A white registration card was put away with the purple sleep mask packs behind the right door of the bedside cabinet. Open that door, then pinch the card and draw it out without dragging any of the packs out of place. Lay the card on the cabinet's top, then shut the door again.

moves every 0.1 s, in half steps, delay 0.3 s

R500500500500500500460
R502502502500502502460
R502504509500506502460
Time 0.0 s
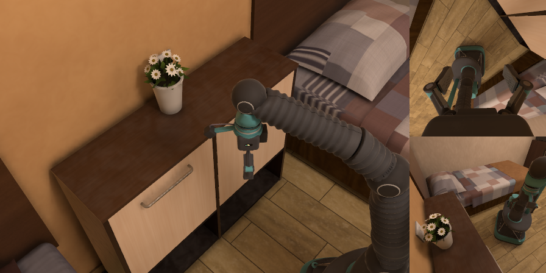C548 R512716421500600500500500600096e594703397

R504508517499512504500
R506514528496520507460
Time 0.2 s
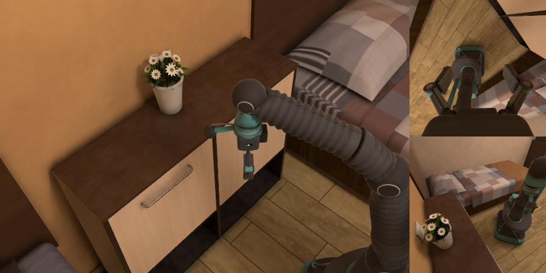C548 R512716421500600500500500600096e594703397

R510516537495528511460
R511520543495532513470
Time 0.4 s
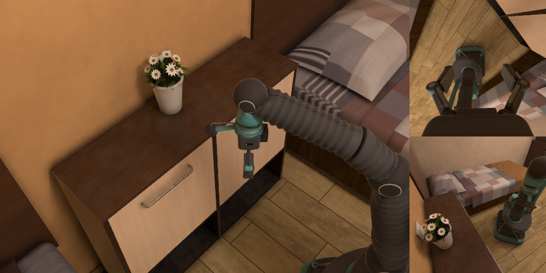C548 R513716422499600500503500600085e595703397

R512524546495534513500
R514524548495534513500
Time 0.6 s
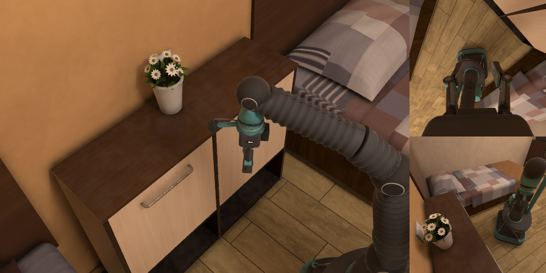C548 R514718425496600498512502599046e597702397

R514524548497534514500
R514522548497536514500
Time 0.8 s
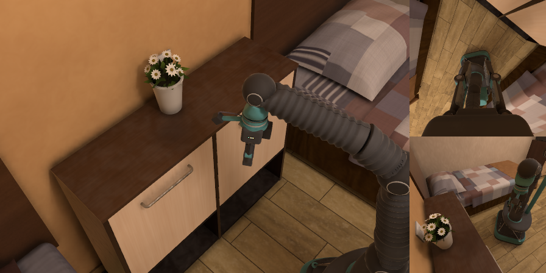C548 R515720430491600497523505597027e601702397

R512524546495536513500
R512524546495534513500
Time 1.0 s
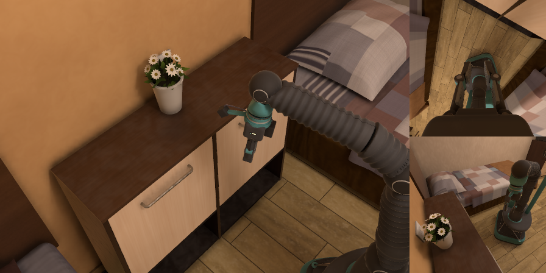C548 R516723435486599497535508593027e604701397

R512524548497534514500
R514524548497534516500
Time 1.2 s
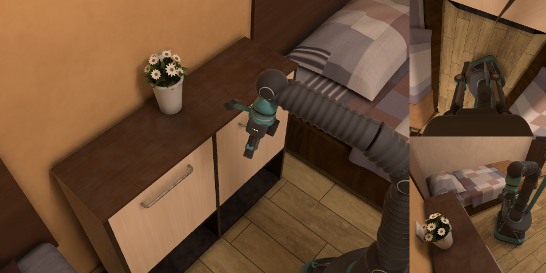C548 R518726440480598497547512588027e607701396

R514524546495534515500
R514524546495534513500
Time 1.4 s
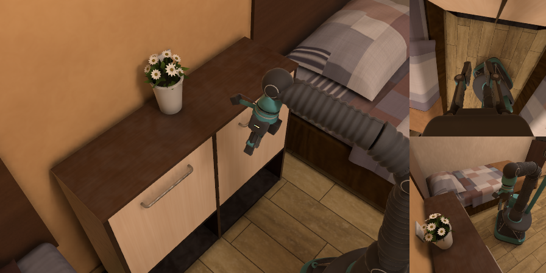C548 R519728445475597498557516581027e610701396

R514524548497534514500
R514524548497536514500
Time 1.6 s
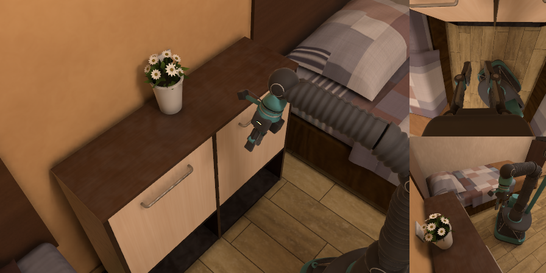C548 R520731450470595500565521573027e612700395

R514524548495536513500
R514524548495534513500
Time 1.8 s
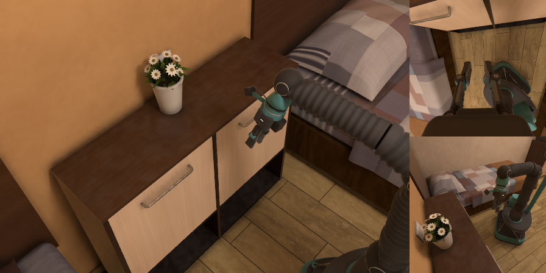C548 R522733455465594502573526563027e614700394

R516524549497534516500
R516524549497534516500
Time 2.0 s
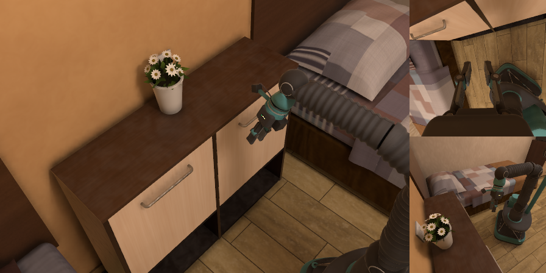C548 R523736460461592506579531553027e615700393

R516526549495534513500
R514526548495534513500
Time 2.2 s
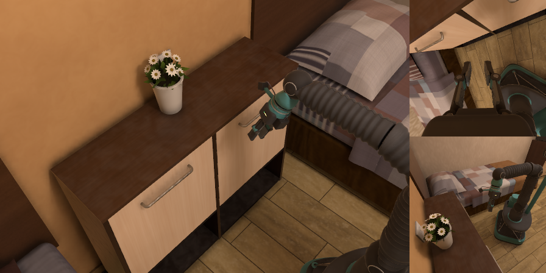C548 R525739466457590509584536542027e616700392

R516526549497536514500
R516526549497536514500
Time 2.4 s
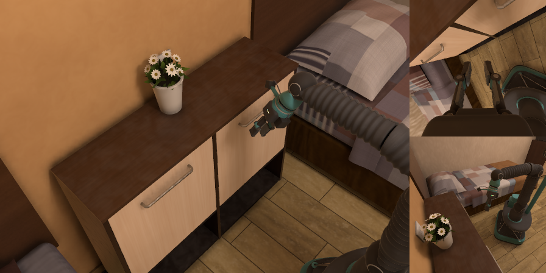C548 R526741471453588513586541530027e617700391

R516526549495534513500
R516526551495534515500
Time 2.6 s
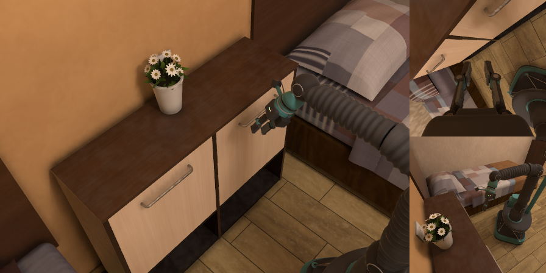C548 R528744476451586517587546518027e617700391

R516526551495534515500
R516526551497534514500
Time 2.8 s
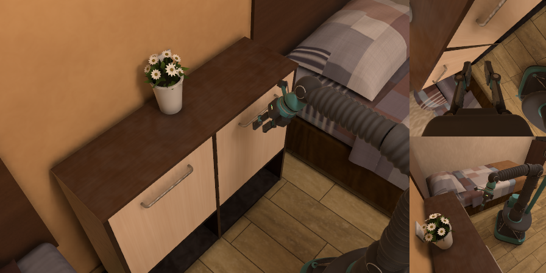C548 R530747481449583522586551506027e617700391

R517526553497536514500
R517528551495534515500
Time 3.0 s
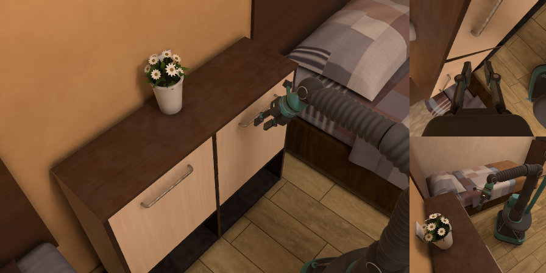C548 R531750487448581527583555494027e617700392

R517528553495534515500
R517530555497534516500
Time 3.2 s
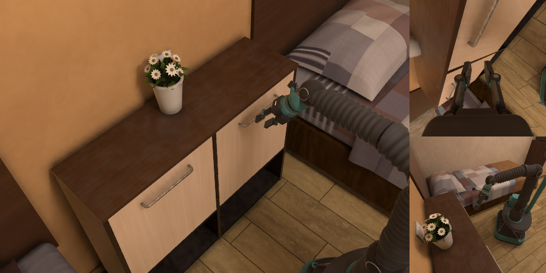C548 R533753492448579532579559483027e617700393

R514530556497534516500
R514532558497532516500
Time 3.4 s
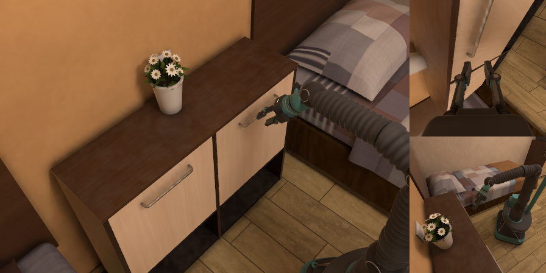C548 R535756498447577537572563472027e616700394

R508534555497526514500
R503534550498518510500
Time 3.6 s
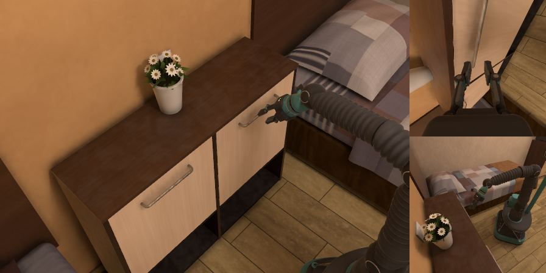C548 R537759504448574542565567463027e615700396

R494530538499512506500
R490526526
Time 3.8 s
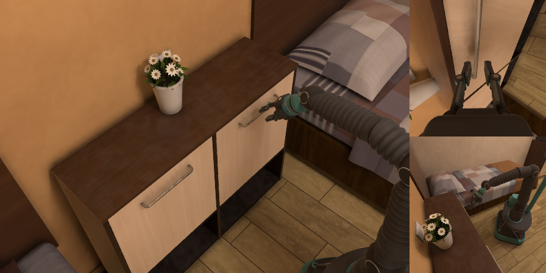C548 R538763510449572547556569455027e613701399

R488520516
R492512510
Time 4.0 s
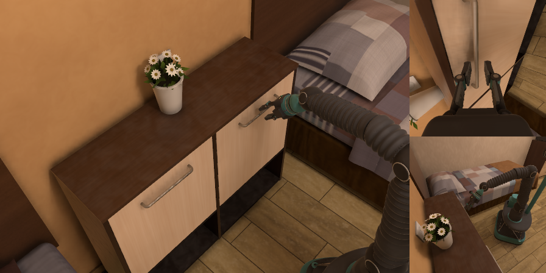C548 R538766515449571549551570451027e611701403

R495506505
hold
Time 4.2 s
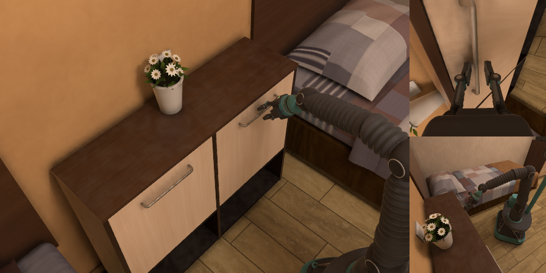C548 R537769517450571550550571450027e610702406

hold
R500500498500500500474
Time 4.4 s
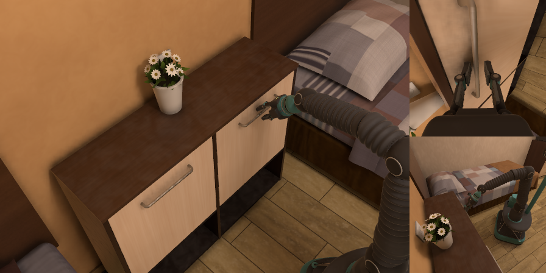C548 R536770519450571550550571450027e609702408

hold
hold
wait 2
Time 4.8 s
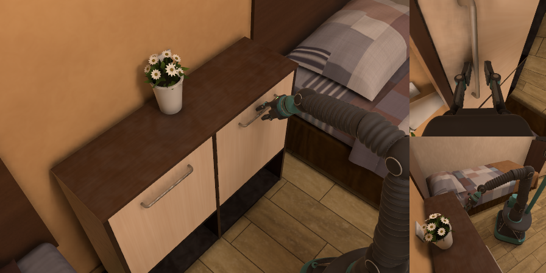C548 R536770518450571550550571450027e609702408

hold
hold
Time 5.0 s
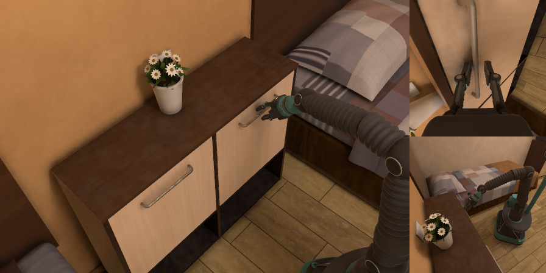C548 R536770518450571550550571450025e609702408

hold
hold
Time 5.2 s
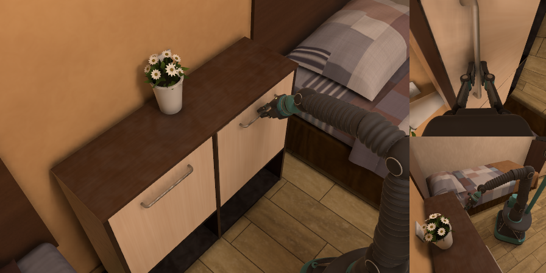C548 R536769518450571550550571450009e609702408

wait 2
R505504497498498500500
R510504492498494500500
R519504488498490500500
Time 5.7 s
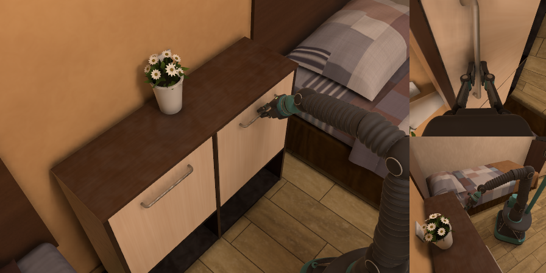C548 R536769518450570550550571451009e609702408

R528504484498484500500
R539504480497480497500
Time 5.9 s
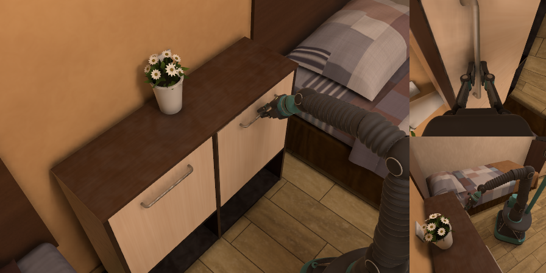C548 R536769518449570550551571451009e609702407

R548506478497474497500
R556504478498470500500
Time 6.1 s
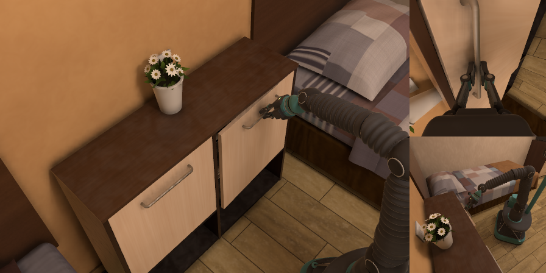C548 R538769517447570547553571454009e610702407

R562504479500468500500
R565504482500466500500
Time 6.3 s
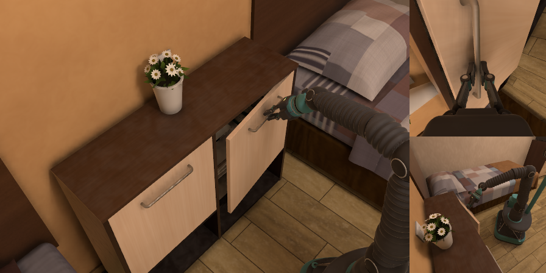C548 R542769514443571541558570458009e612701405

R567504486500466500500
R568504490500466498500
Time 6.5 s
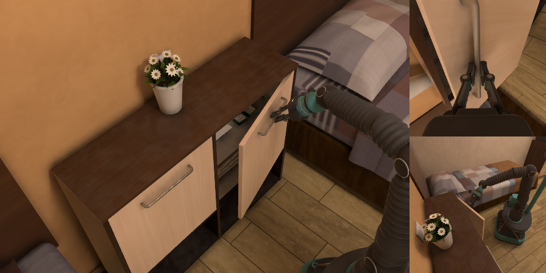C548 R548769511438571533562571466009e613701404

R569504495500466498500
R570504499500464498500
